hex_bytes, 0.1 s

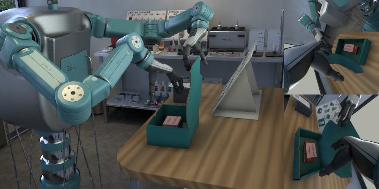R 65 357 1092, 14 99 -7, 88 -9 46, 92, tips 15 -7 124, 21 100 125, 4 100 125. L 200 292 1241, 24 94 -24, 71 0 71, 91, tips 15 6 124, 21 -100 125, 4 -100 126. Base. Camera 539, -1 31 95, 100 5 0

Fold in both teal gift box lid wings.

7C27E27CA7DD7DD71E0B28008008008008008008008008008008008008008008000D3800800800800800800800800800800800800
